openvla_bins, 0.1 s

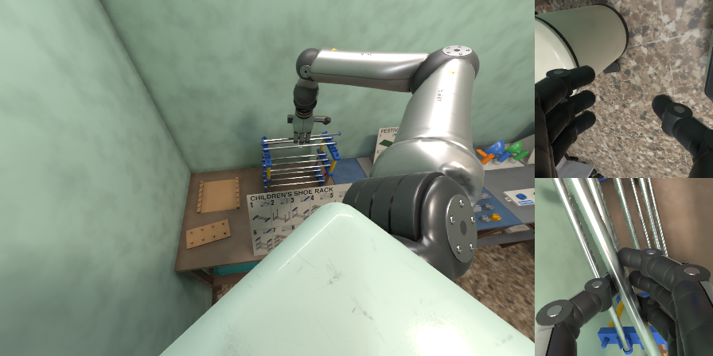R 145 -169 756, 11 40 91, -11 91 -39, 3, tips 0 -9 145, 23 4 144, 0 12 147, -23 5 145. L -76 1044 566, 2 89 46, 25 -45 86, 50, tips 0 34 145, 23 -33 147, 0 -33 147, -23 -33 147. Base. Head -41 52. Camera 1615, 0 -62 -78

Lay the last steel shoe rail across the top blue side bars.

128 128 128 128 128 128 2 128 128 128 128 128 128 128 128 128 128 128 128 128 128 128 128 128 128 101 128 128 128 128 128 128 128 128 128 128 128 128 128 128 128 128 128
